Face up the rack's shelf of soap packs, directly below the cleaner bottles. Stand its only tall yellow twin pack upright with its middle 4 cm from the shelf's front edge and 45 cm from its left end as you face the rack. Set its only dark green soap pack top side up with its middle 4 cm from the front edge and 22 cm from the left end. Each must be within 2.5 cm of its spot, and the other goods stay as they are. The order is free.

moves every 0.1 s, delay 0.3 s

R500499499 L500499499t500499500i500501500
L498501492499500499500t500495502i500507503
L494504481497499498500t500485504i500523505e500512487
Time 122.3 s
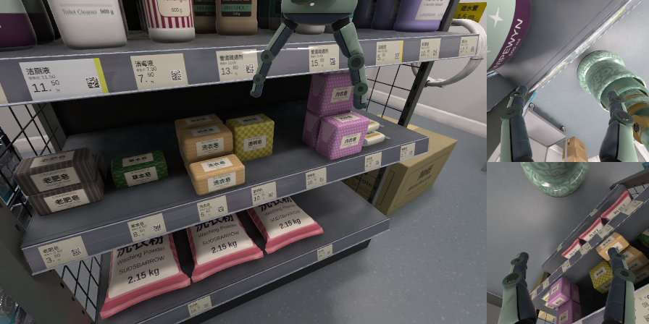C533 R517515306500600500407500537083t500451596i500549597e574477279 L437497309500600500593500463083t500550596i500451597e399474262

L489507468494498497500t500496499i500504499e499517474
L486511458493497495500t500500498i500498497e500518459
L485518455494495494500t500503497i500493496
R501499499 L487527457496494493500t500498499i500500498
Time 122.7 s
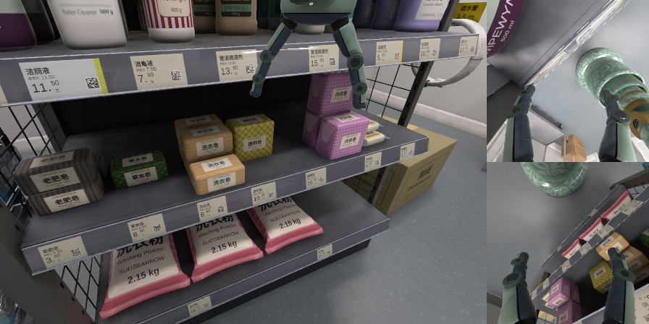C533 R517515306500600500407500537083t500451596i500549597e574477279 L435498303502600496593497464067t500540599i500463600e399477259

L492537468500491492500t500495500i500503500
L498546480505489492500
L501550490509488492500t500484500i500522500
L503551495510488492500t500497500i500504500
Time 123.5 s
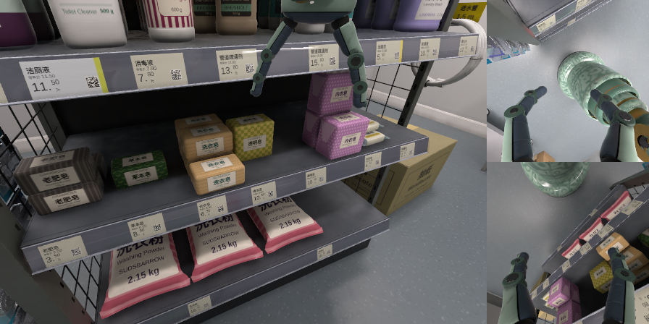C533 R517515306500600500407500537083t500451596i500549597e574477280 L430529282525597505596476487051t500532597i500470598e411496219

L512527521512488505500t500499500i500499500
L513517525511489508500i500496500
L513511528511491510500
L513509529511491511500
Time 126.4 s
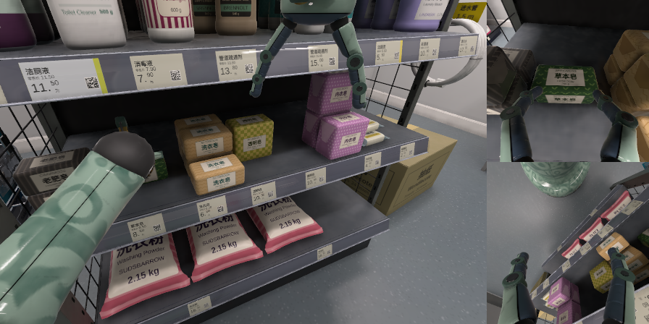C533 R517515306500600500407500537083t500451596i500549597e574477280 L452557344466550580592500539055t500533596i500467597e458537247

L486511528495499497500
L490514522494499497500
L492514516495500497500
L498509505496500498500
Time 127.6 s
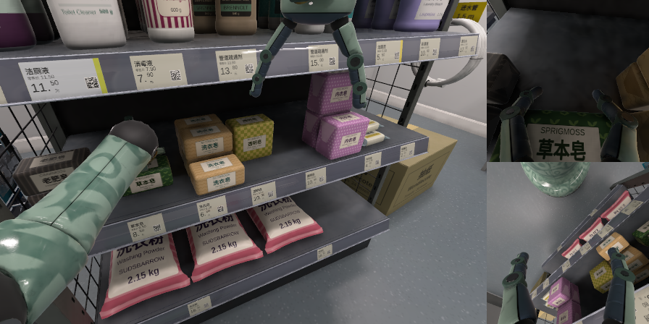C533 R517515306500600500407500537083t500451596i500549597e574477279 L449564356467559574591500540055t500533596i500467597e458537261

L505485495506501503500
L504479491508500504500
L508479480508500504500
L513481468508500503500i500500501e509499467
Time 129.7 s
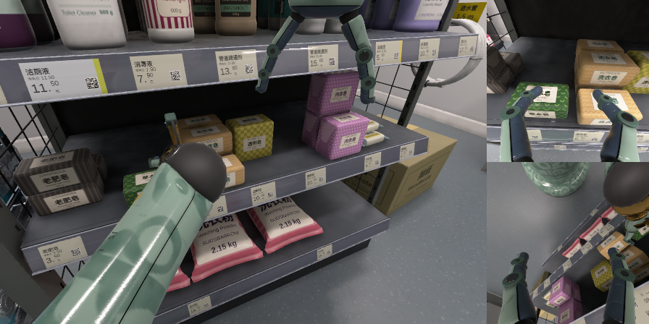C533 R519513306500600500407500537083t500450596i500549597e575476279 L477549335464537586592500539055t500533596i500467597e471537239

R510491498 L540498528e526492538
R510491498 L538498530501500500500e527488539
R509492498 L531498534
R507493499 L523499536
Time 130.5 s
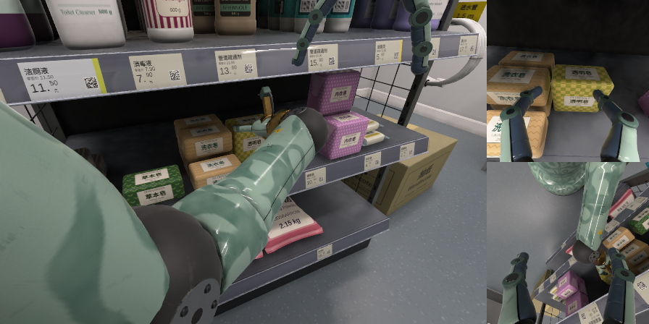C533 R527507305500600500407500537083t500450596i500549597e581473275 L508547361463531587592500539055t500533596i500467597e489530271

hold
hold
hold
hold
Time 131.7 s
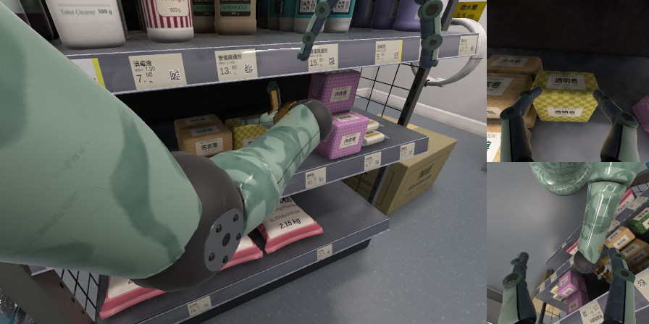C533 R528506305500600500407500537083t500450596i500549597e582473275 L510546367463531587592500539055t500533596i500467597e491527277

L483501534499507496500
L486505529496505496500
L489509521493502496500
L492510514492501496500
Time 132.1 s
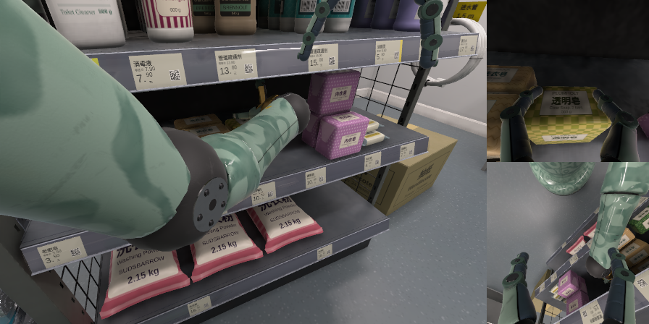C533 R528506305500600500407500537083t500450596i500549597e582473275 L506547377470532590594497533055t500533596i500467597e488525282

L495509509493500496500
L500504498496499498500
L505500486498499500500
L510499477499498502500
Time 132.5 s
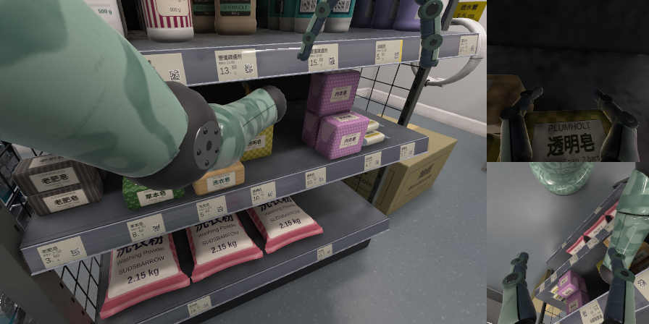C533 R528506305500600500407500537083t500450596i500549597e582473275 L502551386475542587595495530055t500533596i500467597e486519292

L513499472499496502500
L513499471499495503500i500500499
L513499471499496503500
L512500474500496502500i500499499
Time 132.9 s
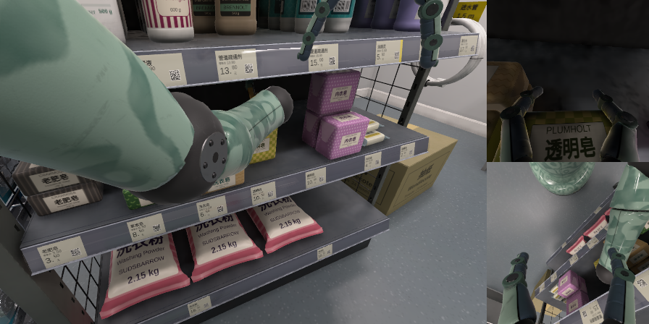C533 R528506305500600500407500537083t500450596i500549597e582473275 L504552381472545585594496533055t500533596i500467597e488521289

L510499479500497502500
L505496487503498503500i500499500
L502492494506499503500t500501500
L500488496509500504500
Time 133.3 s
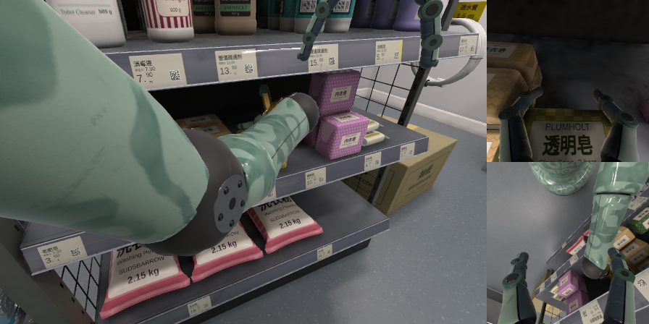C533 R528506305500600500407500537083t500450596i500549597e582473275 L509551371466545583592499538054t500533596i500468596e491525281

L501487493509500504500
L508491479506500503500
L515495464503500501500t500501500i500499500
L518498456e501510472
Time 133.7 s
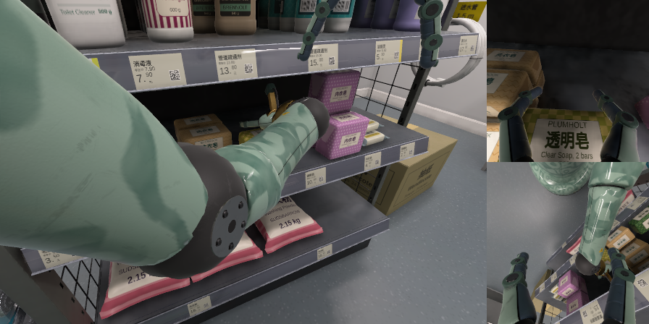C533 R528506305500600500407500537083t500450596i500549597e582473275 L510548368463535586592500539056t500534596i500467596e492526278

L519499454500500500500t500505500i500495500e498508475
L518501456498500499500t500510500i500490500e497506478
L517503459496500498500t500504500i500495500e496505485
L513503467495500498500t500510500i500489500e495504493
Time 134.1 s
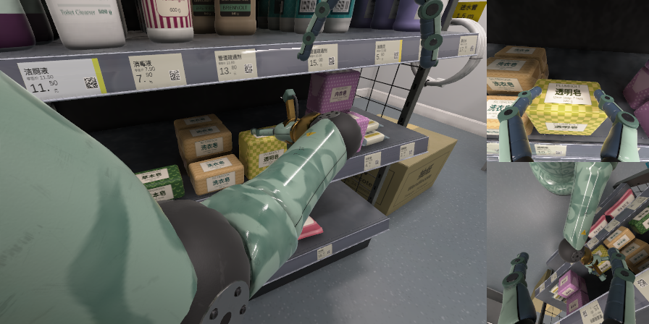C533 R528506305500600500407500537083t500450596i500549597e582473275 L517546353463531587592500539058t500535596i500466596e492530268

L508502477t500508500e496502498
L504501488e498501500
L501500496499500500500i500498500
hold
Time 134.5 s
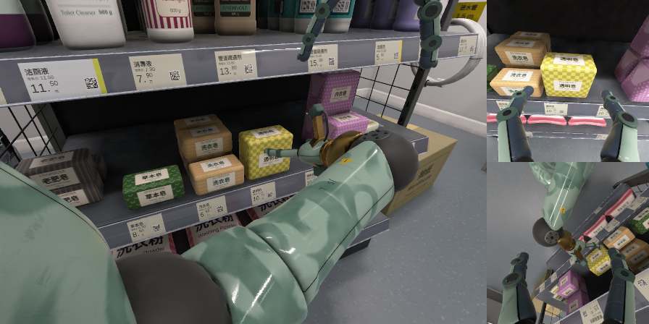C533 R528506305500600500407500537083t500450596i500549597e582473275 L523548337464537586592500539080t500545597i500455597e490533261

hold
hold
hold
hold
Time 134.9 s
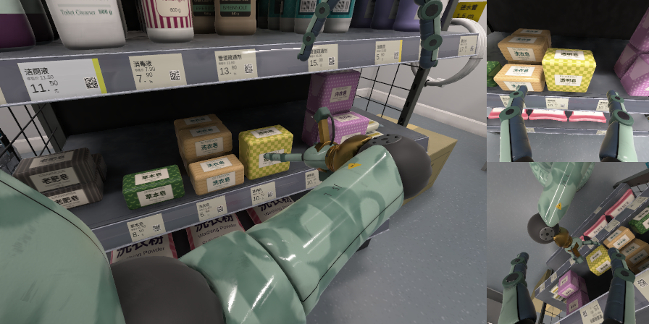C533 R528506305500600500407500537083t500450596i500549597e582473275 L524548336464537585592501539083t500549597i500451597e489533261

hold
hold
hold
hold
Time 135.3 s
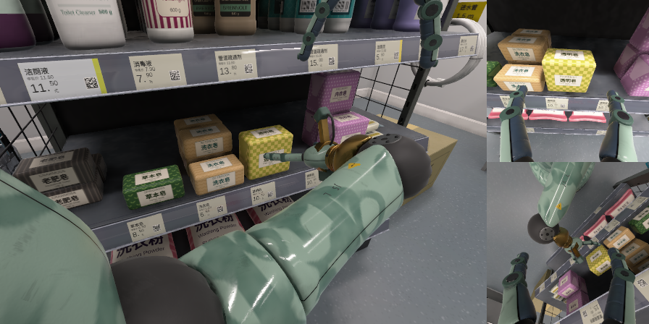C533 R528506305500600500407500537083t500450596i500549597e582473275 L524548336464537585592501539083t500549597i500451597e489533261

hold
hold
hold
hold
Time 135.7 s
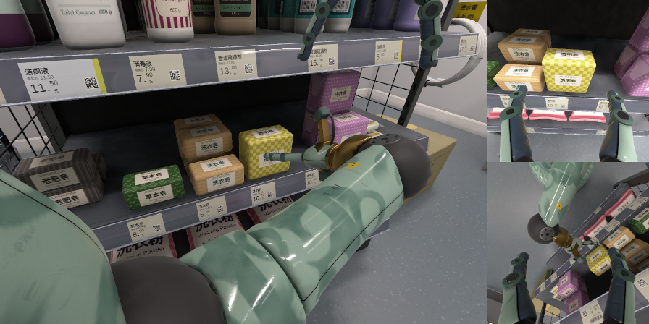C533 R528506305500600500407500537083t500450596i500549597e582473275 L524548336464537585592501539083t500549597i500451597e489533261

done
